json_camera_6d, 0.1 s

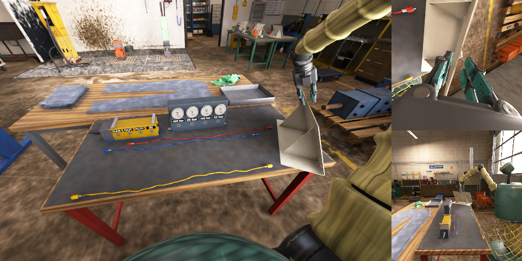R 542 -154 692, 46 77 44, 82 -17 -55, 30. Base. Head -20 41. Camera 616, 0 -76 -65
{"arm": {"position": [0.542, -0.154, 0.692], "rotation": [0.349, -0.614, 0.708, 0.816, -0.173, -0.552], "gripper": 0.030}, "base": [0.000, 0.000, 0.000], "head": [-0.346, 0.708]}

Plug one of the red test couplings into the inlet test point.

{"arm": {"position": [0.501, -0.164, 0.685], "rotation": [0.282, -0.633, 0.721, 0.838, -0.203, -0.506], "gripper": 0.030}, "base": [0.000, 0.000, 0.000], "head": [-0.345, 0.708]}
